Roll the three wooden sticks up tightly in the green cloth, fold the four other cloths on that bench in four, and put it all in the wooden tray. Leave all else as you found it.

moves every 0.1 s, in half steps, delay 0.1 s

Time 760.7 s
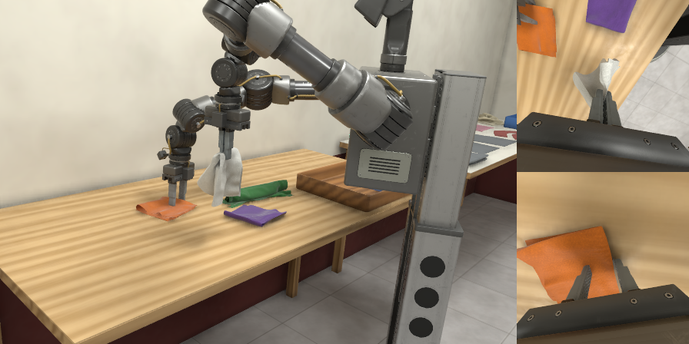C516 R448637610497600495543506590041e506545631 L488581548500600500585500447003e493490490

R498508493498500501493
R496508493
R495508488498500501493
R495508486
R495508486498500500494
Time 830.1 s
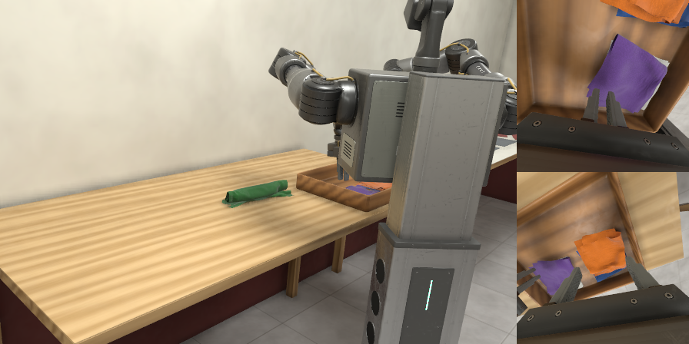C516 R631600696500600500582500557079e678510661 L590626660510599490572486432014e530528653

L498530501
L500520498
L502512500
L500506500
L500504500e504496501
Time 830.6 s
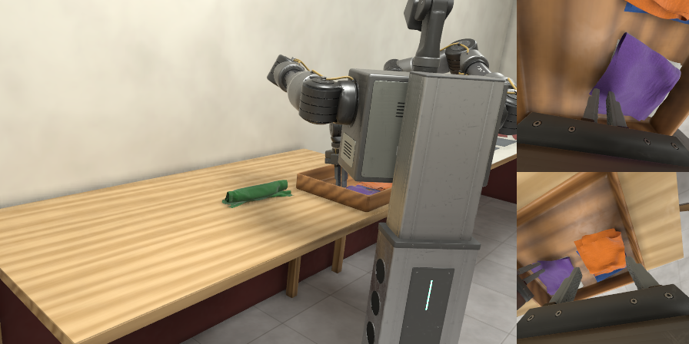C516 R631600696500600500582500557079e678510661 L589631661510599490572486432014e530532654

L500504500
L500506500
L500510498
L500508500
L500508500
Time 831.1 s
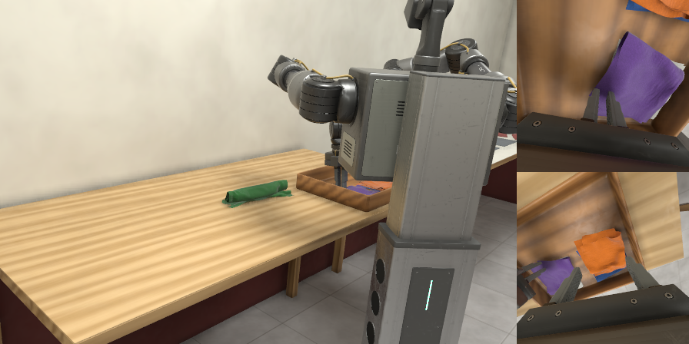C516 R631600696500600500582500557079e678509662 L589632661510599490572486432014e530533654

L500510500
L500510500
L500508500
L500506500
L500506500
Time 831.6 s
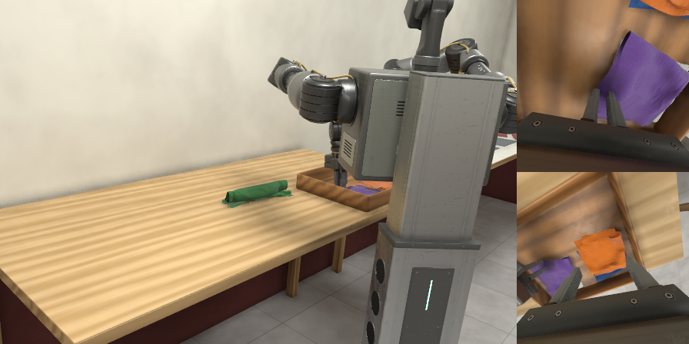C516 R631600696500600500582500557079e678509662 L589635661510599490572486432014e531534654

hold
L500502498
hold
L499500498
L497500497
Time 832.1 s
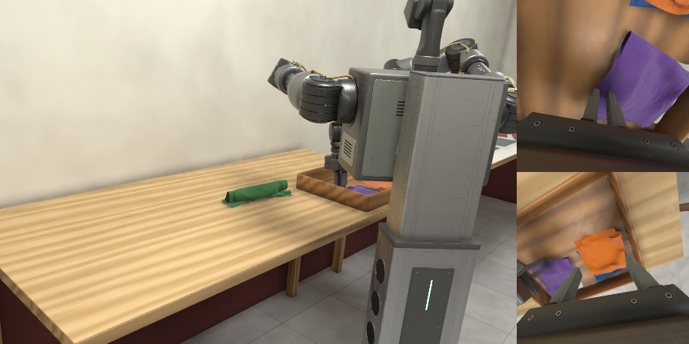C516 R631600696500600500582500557079e678509662 L589635661510599490572486432014e531535654

L497500495
L498500493
L496500493
L496500493
L496500491
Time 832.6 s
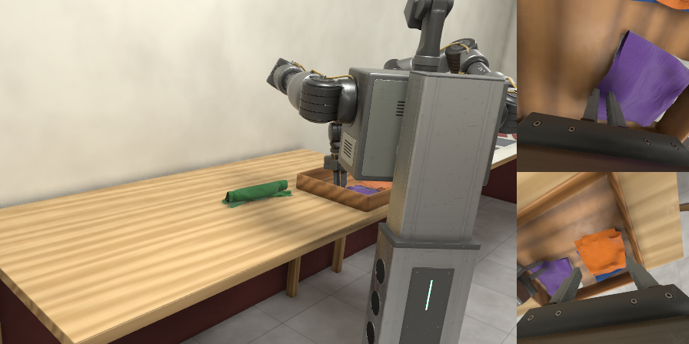C516 R631600696500600500582500557079e678509662 L588635659510599490572486432014e530535654

L496500491
L496500493
L497500495
L499500496500500500497
L499500498
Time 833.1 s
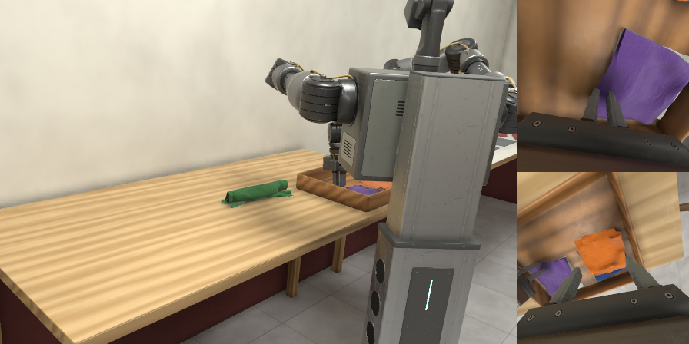C516 R631600696500600500582500557079e678509662 L588635658511599490572486432014e528535654

L499500498
hold
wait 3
L500500500500500500503
hold
hold
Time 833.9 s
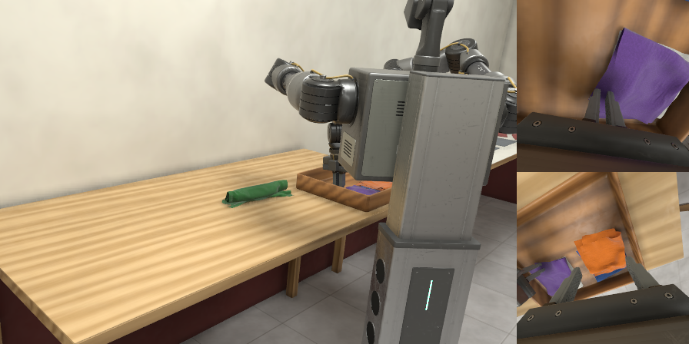C516 R631600696500600500582500557079e678509662 L587635657511599490572486432011e528535654

hold
L499498498
hold
L497498495
L495500495
L494500492
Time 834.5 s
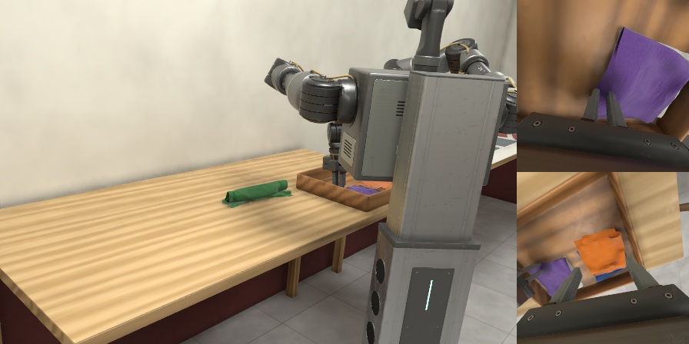C516 R631600696500600500582500557079e678509662 L587635657511599490572486432014e528535654

L496500493
L496500493
L497500495
L497500497
L499500498
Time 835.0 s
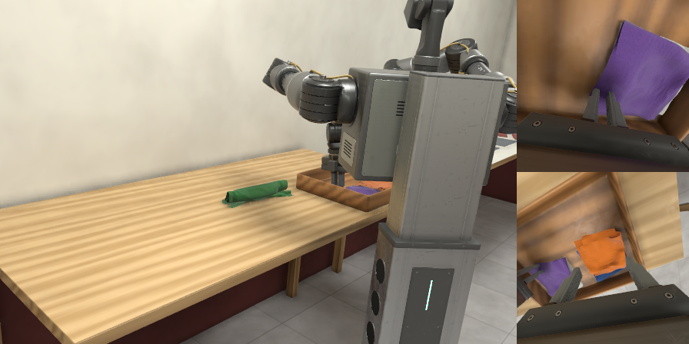C516 R631600696500600500582500557079e678509662 L586635655511599490572486432014e526535653

L499500498
hold
hold
hold
L500500500499500498500
L502500500495500495500
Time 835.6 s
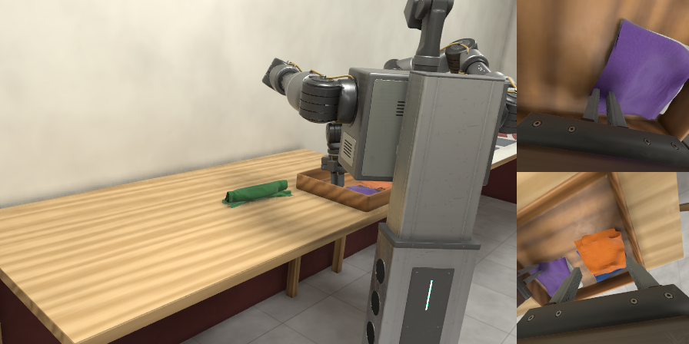C516 R631600696500600500582500557079e678509662 L586635655511599490572486432014e526535653

L502500499495500495500
L502500499495500497500
hold
L500500500498500500497
L497500497
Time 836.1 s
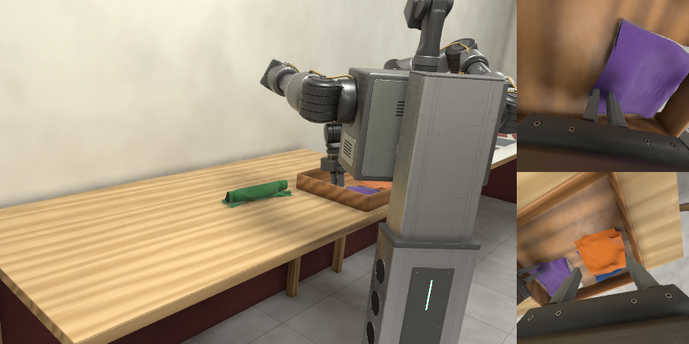C516 R631600696500600500582500557079e678509662 L586635655514598486571481433014e524536653

L495500495
L495500495
L495500495
L495500495
L495498495
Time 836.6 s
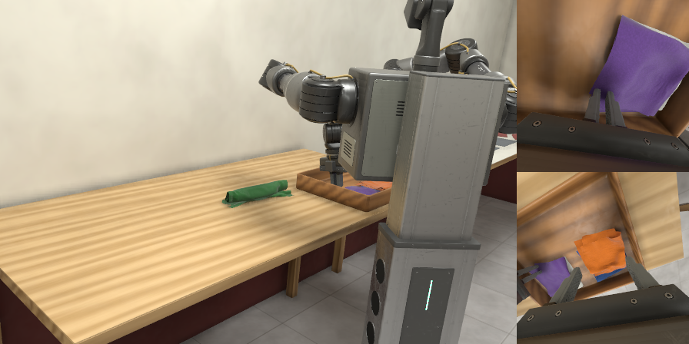C516 R631600696500600500582500557079e678509662 L585635654514598486571481433011e523536653

L496498493500500500503
hold
L497500495
L497500495
L495500495
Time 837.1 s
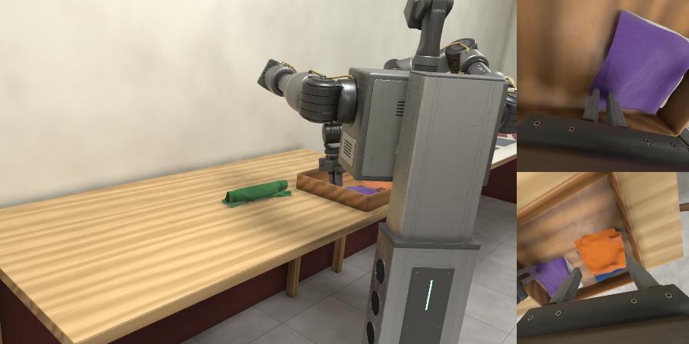C516 R631600696500600500582500557079e678509662 L584635652514598486571481433014e522536652

L497500497500500500497
hold
hold
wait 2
L499500498
hold
